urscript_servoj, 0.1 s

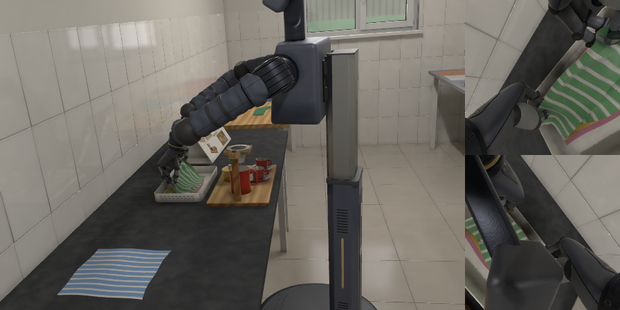R joints 81 25 -111 73 79 -46 28, 597 -114 94, -26 -14 -95, 84 44 -30, 0, tips 20 48 121, 26 59 126, 5 47 122, -10 43 56, -22 42 51. L joints 60 13 -84 72 39 -83 64, 563 60 69, -31 19 -93, -95 -12 29, 0, tips 17 -45 122, 23 -58 126, 9 -55 125, -10 -43 56, -22 -41 51. Torso joints 804. Base. Camera -317 1535 706, 36 -88 -31, -93 -36 -8
servoj([1.4113, 0.4309, -1.9372, 1.2741, 1.3707, -0.8085, 0.4945]) # right
rq_move(255) # right
set_thumb([0.020, 0.048, 0.121]) # right
set_index([0.026, 0.059, 0.126]) # right
set_middle([0.005, 0.047, 0.122]) # right
set_ring([-0.010, 0.043, 0.056]) # right
set_little([-0.022, 0.042, 0.051]) # right
servoj([1.0478, 0.2218, -1.4577, 1.2535, 0.6759, -1.4543, 1.1205]) # left
rq_move(255) # left
set_thumb([0.017, -0.045, 0.122]) # left
set_index([0.023, -0.058, 0.126]) # left
set_middle([0.009, -0.055, 0.125]) # left
set_ring([-0.010, -0.043, 0.056]) # left
set_little([-0.022, -0.041, 0.051]) # left
set_torso([0.804])
set_base([0.000, 0.000, 0.0000])

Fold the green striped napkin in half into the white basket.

servoj([1.4484, 0.4883, -1.9595, 1.3904, 1.3160, -0.7879, 0.5779]) # right
set_thumb([0.019, 0.069, 0.109]) # right
set_index([0.020, 0.039, 0.118]) # right
set_middle([0.005, 0.041, 0.117]) # right
set_little([-0.021, 0.041, 0.051]) # right
servoj([1.0459, 0.2535, -1.4656, 1.3602, 0.6422, -1.4937, 1.1753]) # left
set_thumb([0.019, -0.069, 0.109]) # left
set_index([0.020, -0.041, 0.118]) # left
set_middle([0.005, -0.040, 0.117]) # left
set_little([-0.021, -0.041, 0.051]) # left
set_torso([0.807])
